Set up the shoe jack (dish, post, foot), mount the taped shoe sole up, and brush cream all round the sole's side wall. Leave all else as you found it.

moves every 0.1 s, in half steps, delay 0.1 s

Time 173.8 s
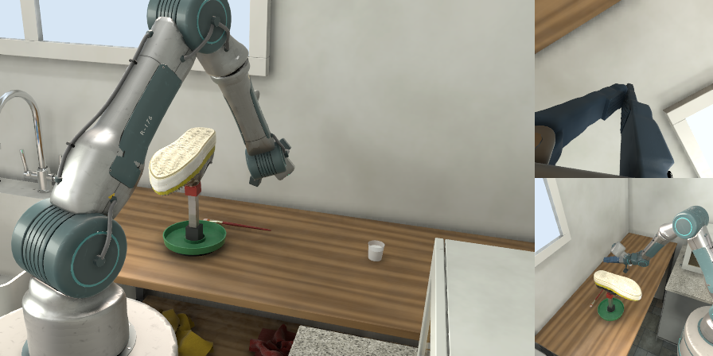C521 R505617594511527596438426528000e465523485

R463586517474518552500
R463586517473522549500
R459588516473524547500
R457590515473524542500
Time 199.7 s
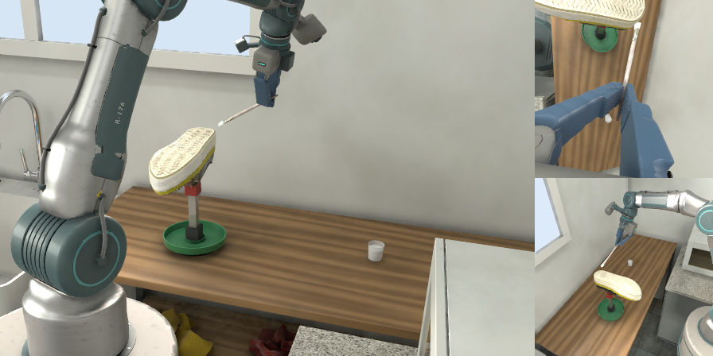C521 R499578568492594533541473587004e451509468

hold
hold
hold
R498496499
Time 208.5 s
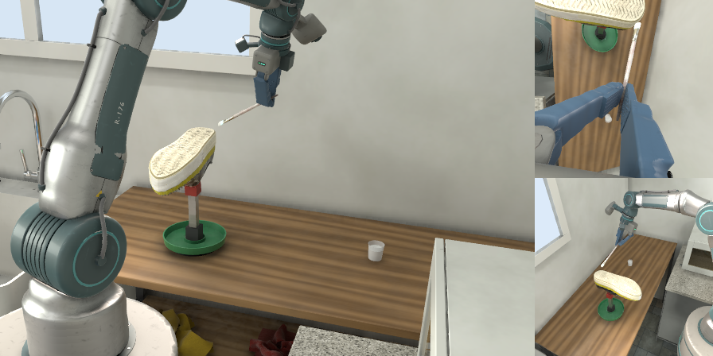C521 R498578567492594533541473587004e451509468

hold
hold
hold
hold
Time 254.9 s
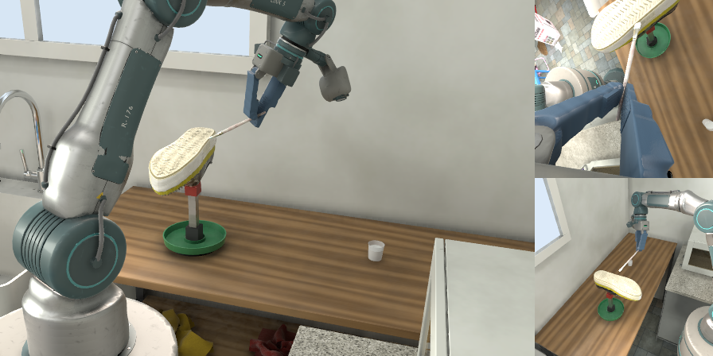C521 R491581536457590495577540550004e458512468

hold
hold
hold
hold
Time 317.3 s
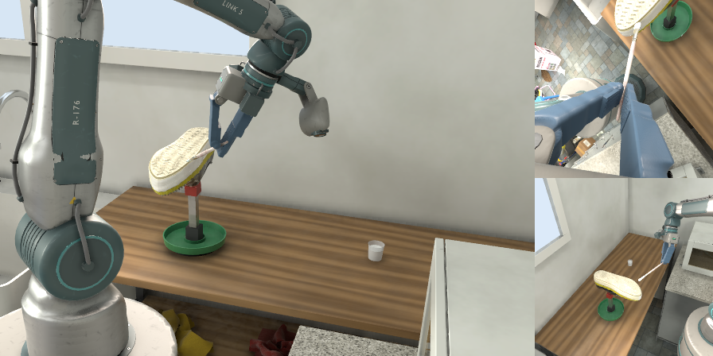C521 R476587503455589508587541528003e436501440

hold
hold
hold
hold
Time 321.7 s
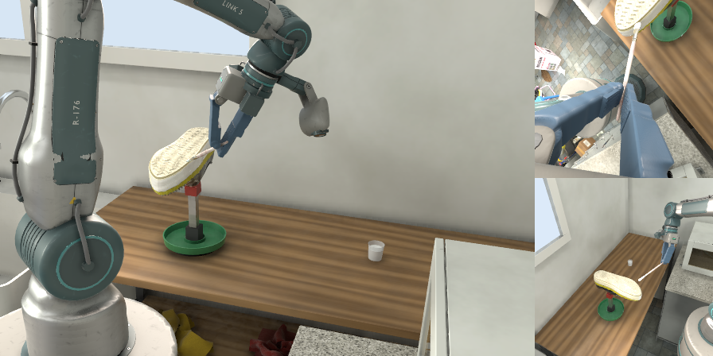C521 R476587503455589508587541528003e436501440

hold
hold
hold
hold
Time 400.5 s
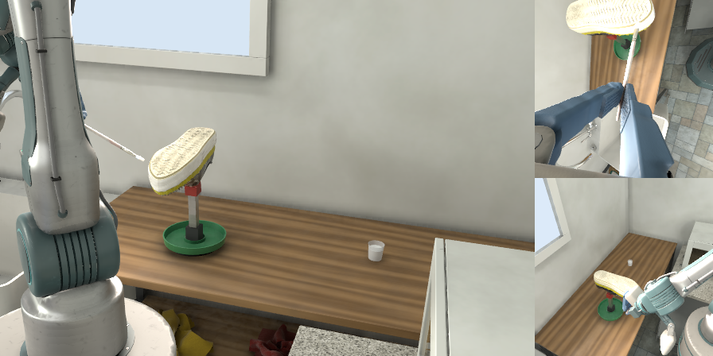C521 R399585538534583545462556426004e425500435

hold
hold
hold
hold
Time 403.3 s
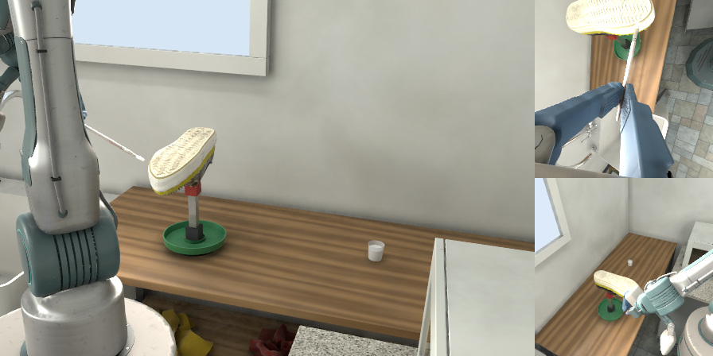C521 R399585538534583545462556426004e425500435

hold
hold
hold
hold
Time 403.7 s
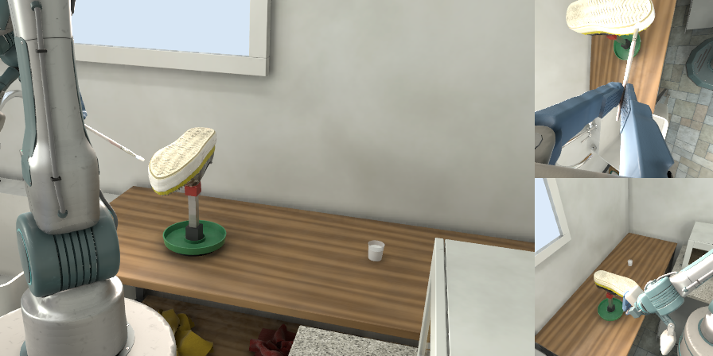C521 R399585538534583545462556426004e425500435

hold
hold
hold
hold
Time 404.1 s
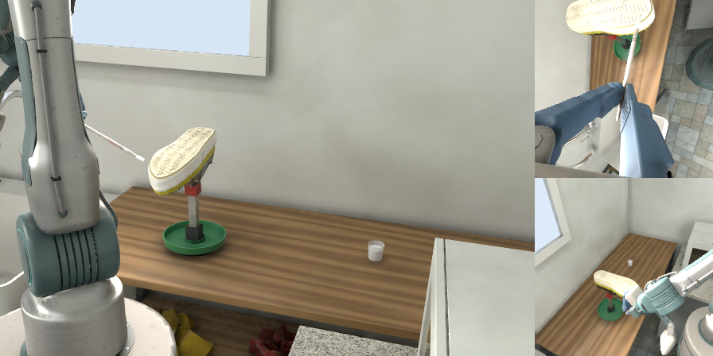C521 R399585538534583545462556426004e425500435

hold
hold
hold
hold
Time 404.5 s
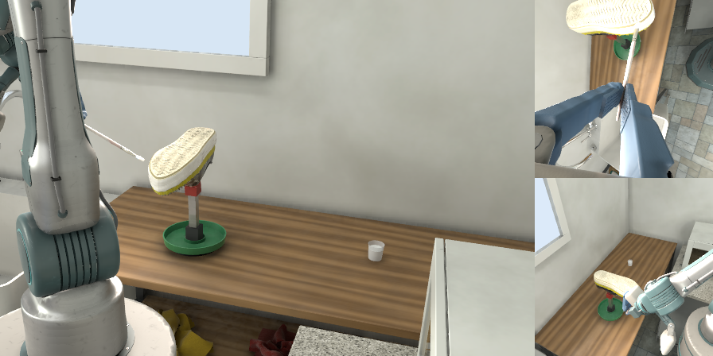C521 R399585538534583545462556426004e425500435

hold
hold
hold
hold
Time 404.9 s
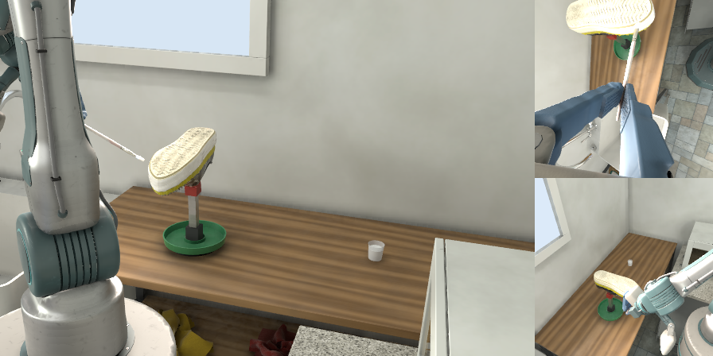C521 R399585538534583545462556426004e425500435

hold
hold
hold
hold
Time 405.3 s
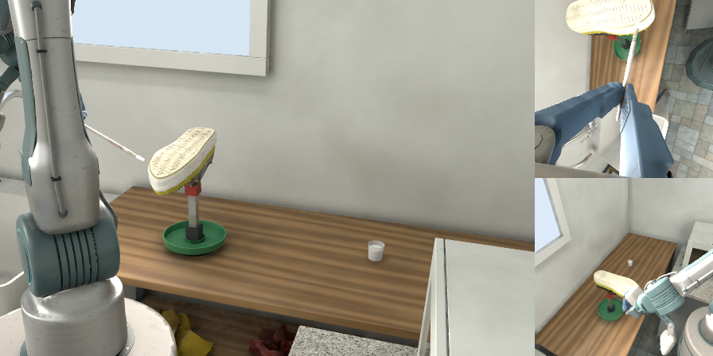C521 R399585538534583545462556426004e425500435

hold
hold
hold
hold
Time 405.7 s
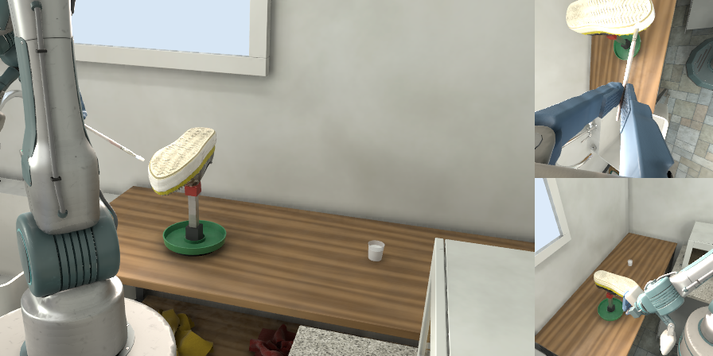C521 R399585538534583545462556426004e425500435

hold
hold
hold
hold
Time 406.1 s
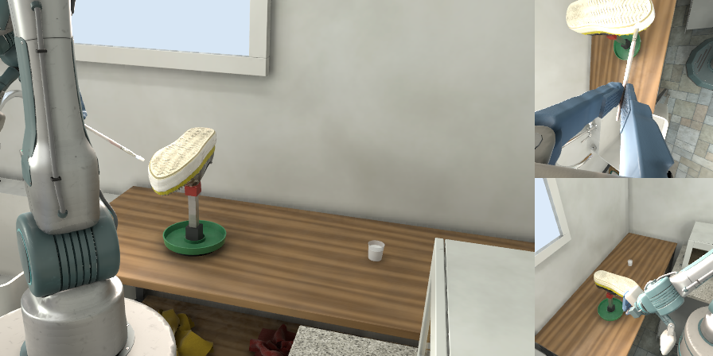C521 R399585538534583545462556426004e425500435

hold
hold
hold
hold
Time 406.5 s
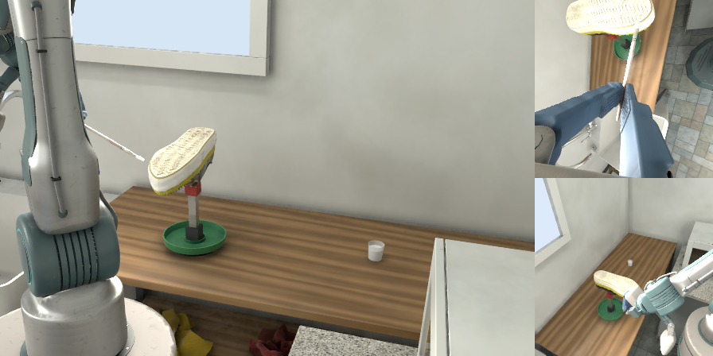C521 R399585538534583545462556426004e425500435

hold
hold
hold
hold
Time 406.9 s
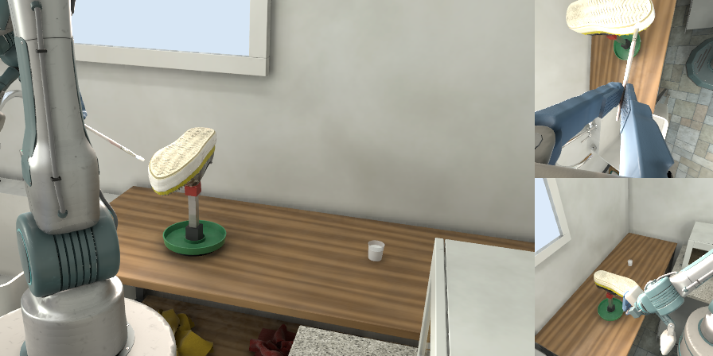C521 R399585538534583545462556426004e425500435

hold
hold
hold
hold
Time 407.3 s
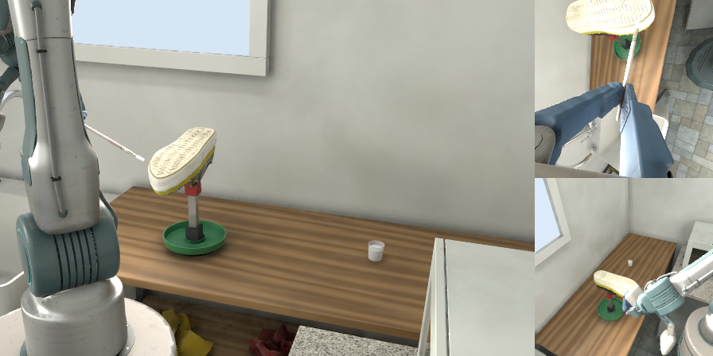C521 R399585538534583545462556426004e425500435

hold
hold
hold
hold
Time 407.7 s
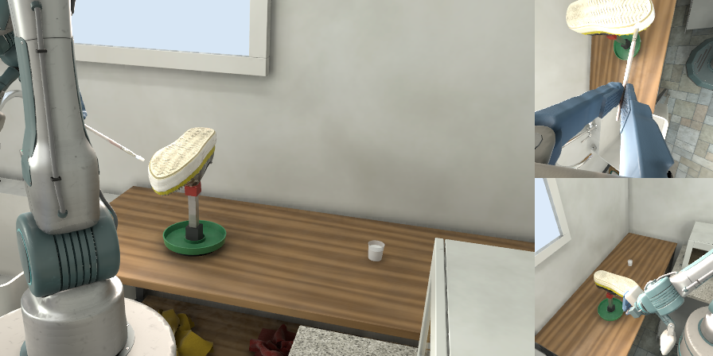C521 R399585538534583545462556426004e425500435

hold
hold
hold
hold
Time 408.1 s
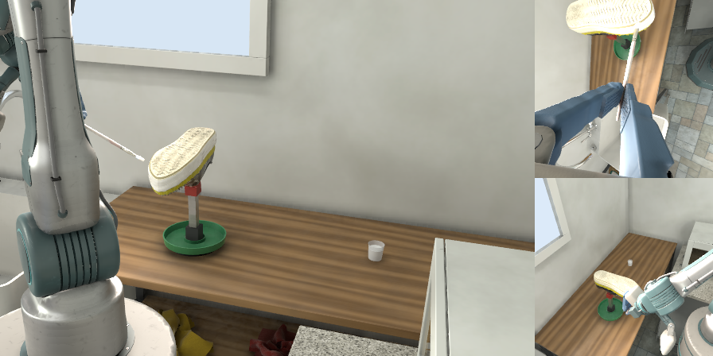C521 R399585538534583545462556426004e425500435

hold
hold
hold
hold
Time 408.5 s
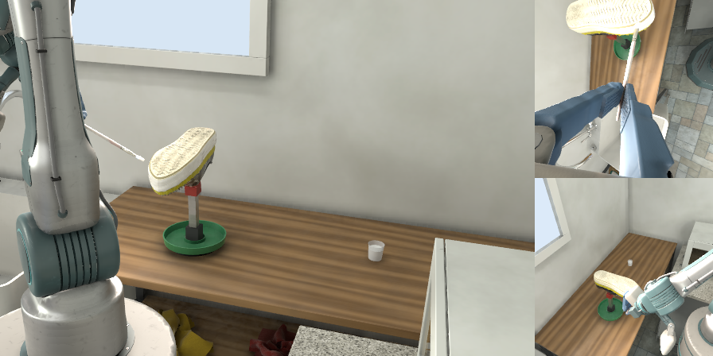C521 R399585538534583545462556426004e425500435

hold
hold
hold
R493486500
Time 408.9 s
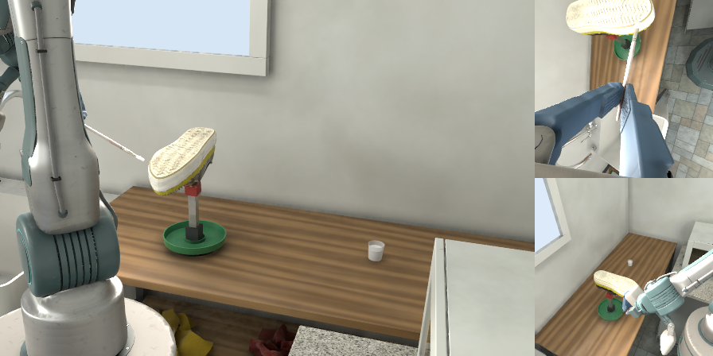C521 R399585538534583545462556426004e425500435

R495474504
R532468509502504501500
R576470515504508500500
R604474516512514500500
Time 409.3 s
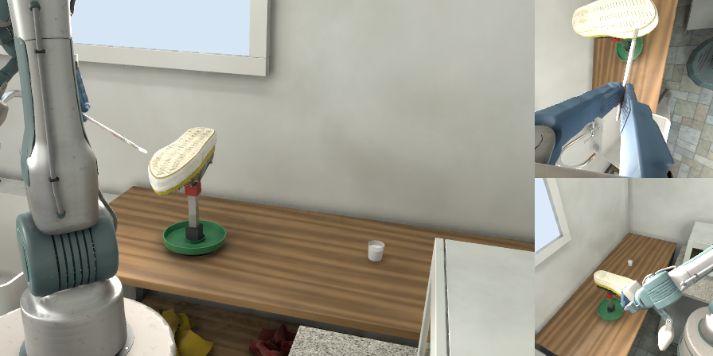C521 R403581540535583544460556427004e426500434

R608478516516522501500
R606480515521530501500
R608480516523536501500
R609480515528544501500
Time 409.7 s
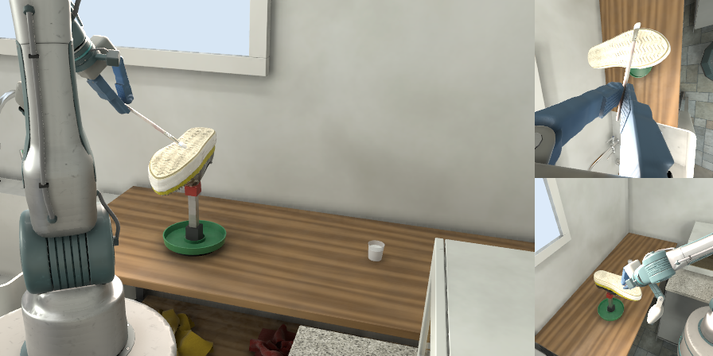C521 R426576545541578547447563443004e428500428

R612480514532548501500
R612480514532550501500
R610482513534552503500
R610486513535552501500
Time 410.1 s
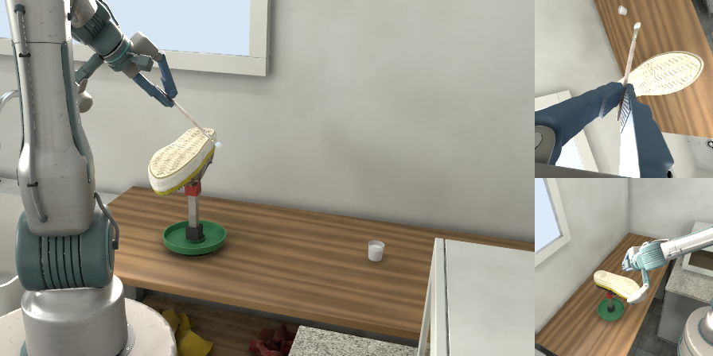C521 R450573549556569546431569480004e427500429

R610492513533550500500
R610500513532550501500
R608506512534552503500
R608514512534552503500
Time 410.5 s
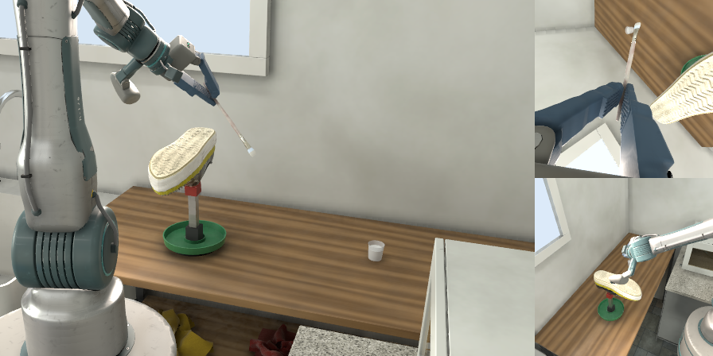C521 R474572553570561537429567524004e426500438

R607522511534550503500
R605528510532550501500
R601534509532550501500
R598542510534552503500
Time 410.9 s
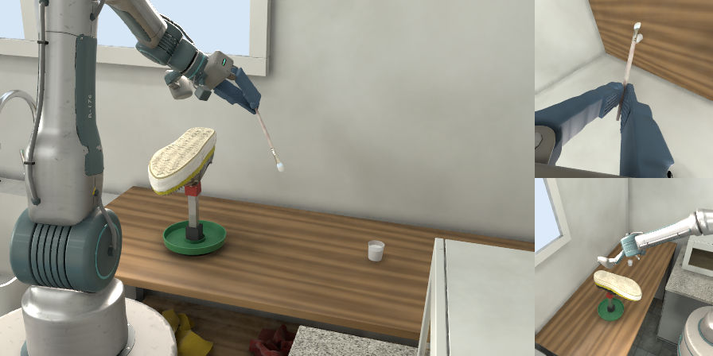C521 R497577556580556523444554564004e430502454

R596546509535552501500
R595550508532550501500
R593550509532550501500
R592550508532550501500
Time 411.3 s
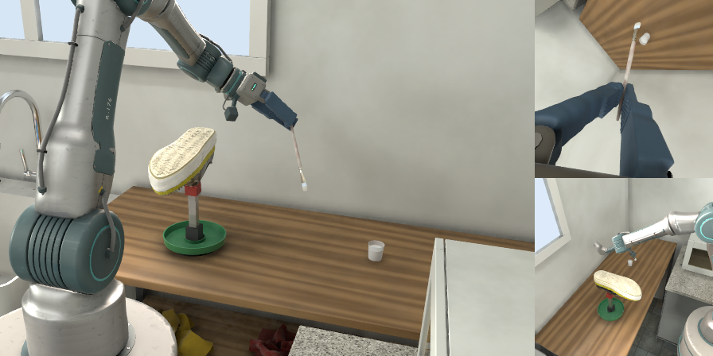C521 R518588559583555504474533591004e438509472

R593550509532548501500
R593550509529544502500
R592550511527538503500
R591552510523532501500
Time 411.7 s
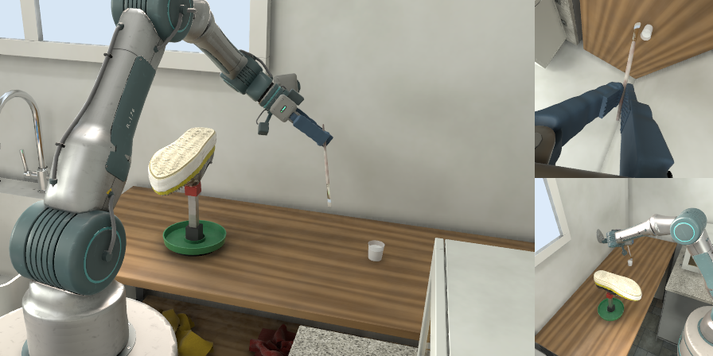C521 R538599562580559488507511599004e450520488

R590552512517524499500
R587556512512516500500
R578560512507510500500
R550554508506504499500
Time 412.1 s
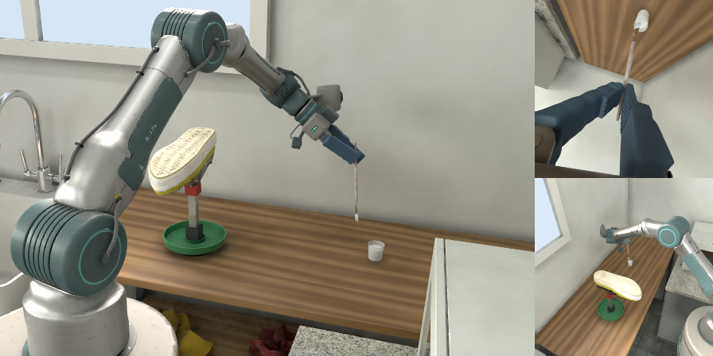C521 R558611565576561481524500597004e464534499

R519542503
R501520498
hold
R498500499
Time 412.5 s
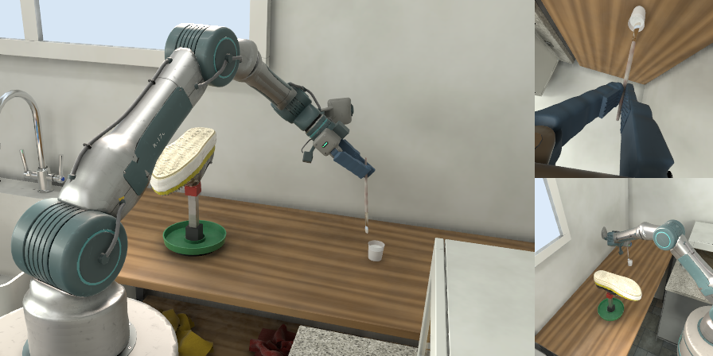C521 R563618565577561481525498597004e469541502

hold
hold
hold
R496496500
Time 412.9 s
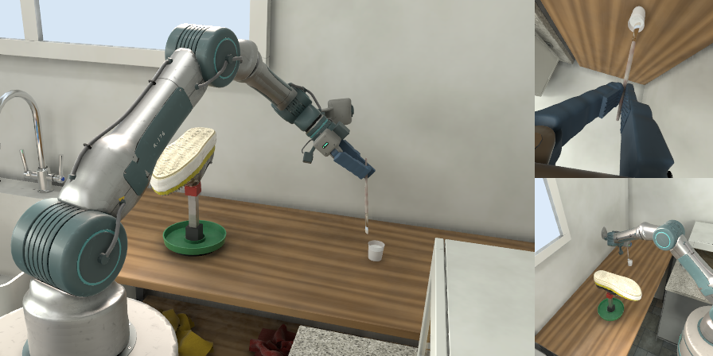C521 R563619565577561481525499597004e469541502

R494496501
hold
hold
R497498498
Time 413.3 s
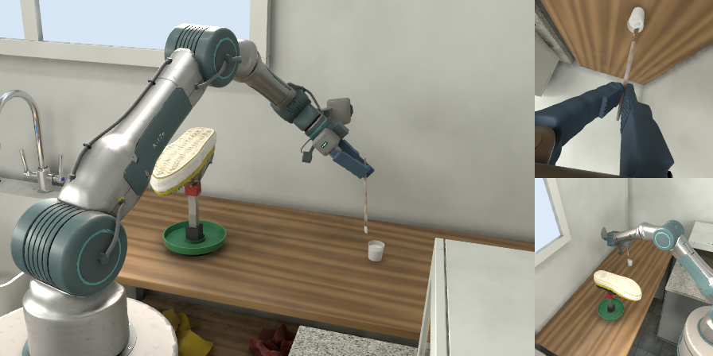C521 R563619566577561481525499597004e469541502

hold
hold
hold
hold
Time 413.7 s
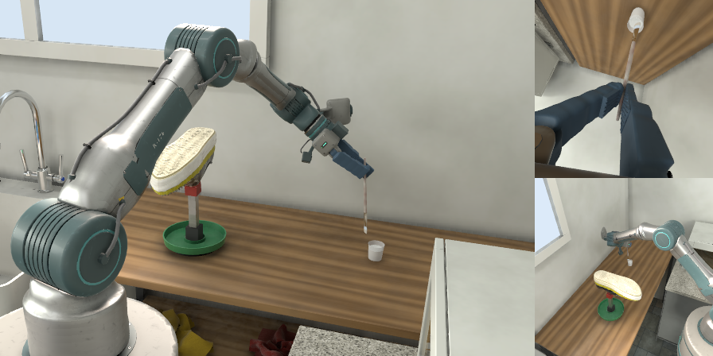C521 R562619566577561481525499597004e469541502

hold
hold
hold
hold
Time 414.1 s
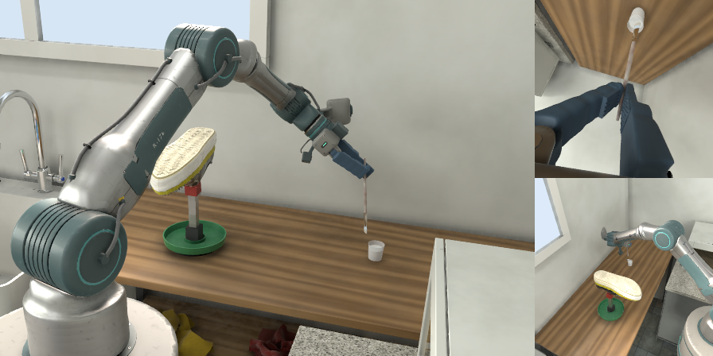C521 R562619566577561481525499597004e469541502

hold
hold
hold
hold
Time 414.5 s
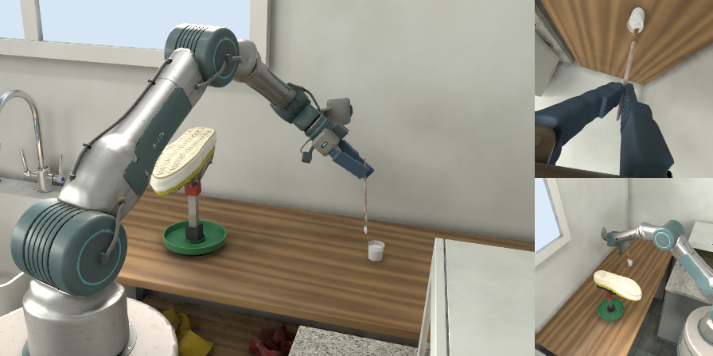C521 R562619566577561481525499597004e469541502

hold
hold
hold
hold
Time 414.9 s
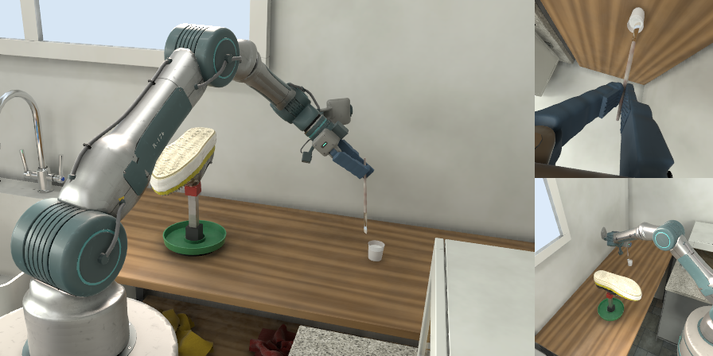C521 R562619566577561481525499597004e469541502

hold
hold
hold
hold
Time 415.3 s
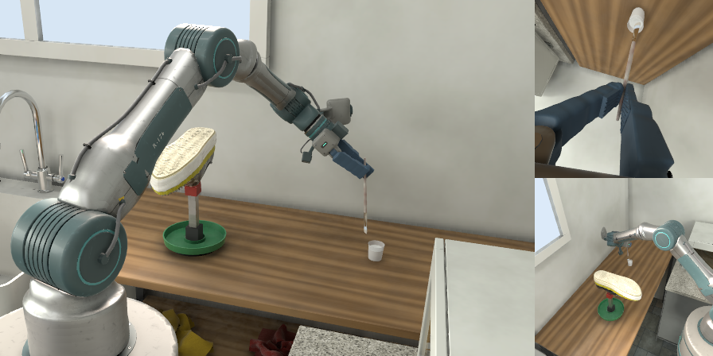C521 R562619566577561481525499597004e469541502

hold
hold
hold
hold
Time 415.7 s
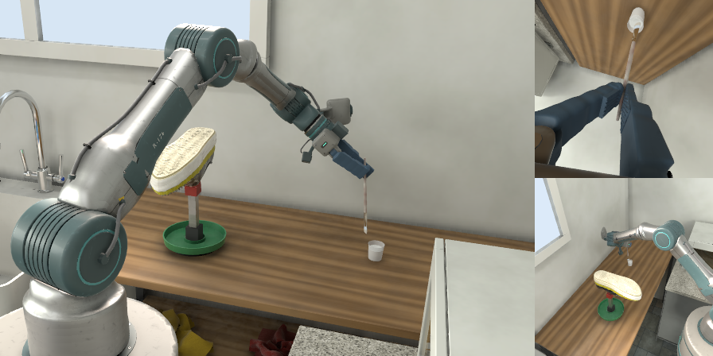C521 R562619566577561481525499597004e469541502

hold
hold
hold
hold
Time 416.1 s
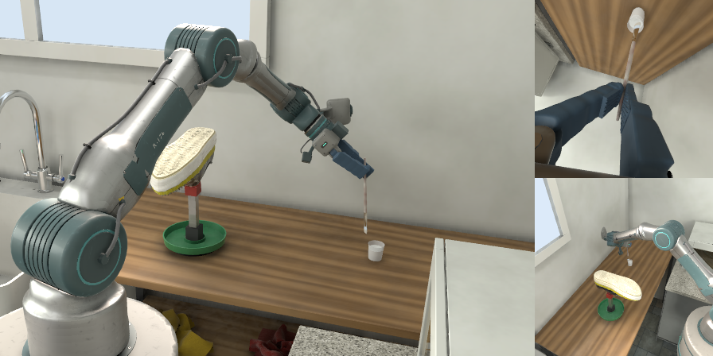C521 R562619566577561481525499597004e469541502

hold
hold
hold
hold
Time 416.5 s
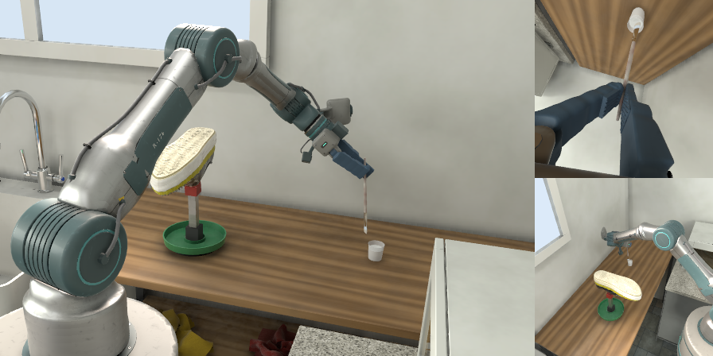C521 R562619566577561481525499597004e469541502

hold
hold
hold
hold
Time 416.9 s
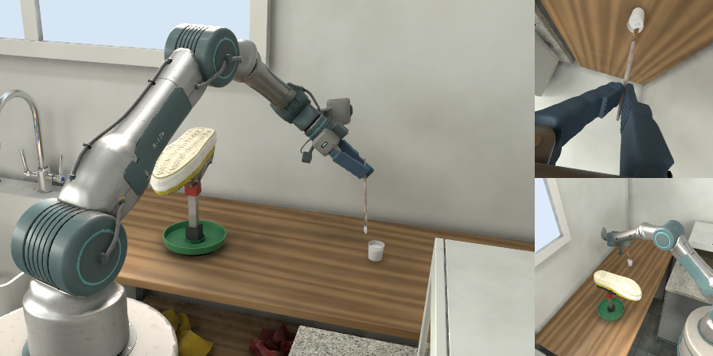C521 R562619566577561481525499597004e469541502

hold
hold
hold
hold
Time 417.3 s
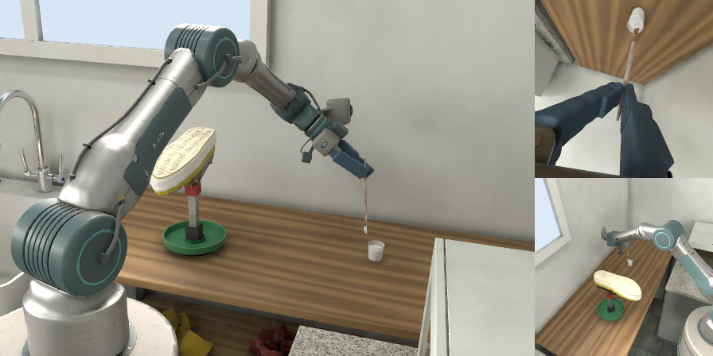C521 R562619566577561481525499597004e469541502

hold
hold
hold
hold
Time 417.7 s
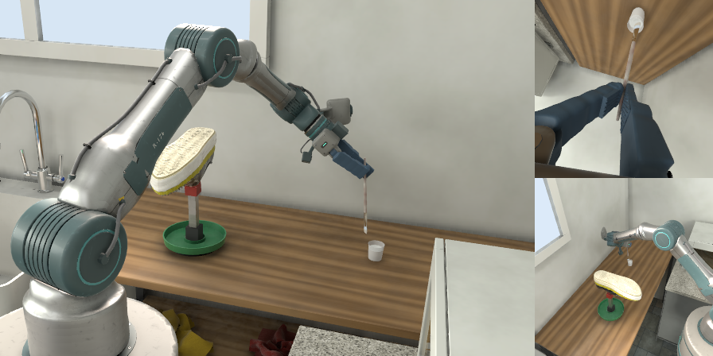C521 R562619566577561481525499597004e469541502

hold
hold
hold
hold
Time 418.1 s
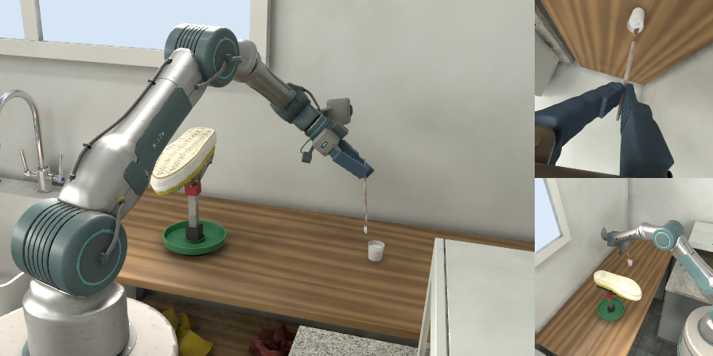C521 R562619566577561481525499597004e469541502

hold
hold
hold
hold
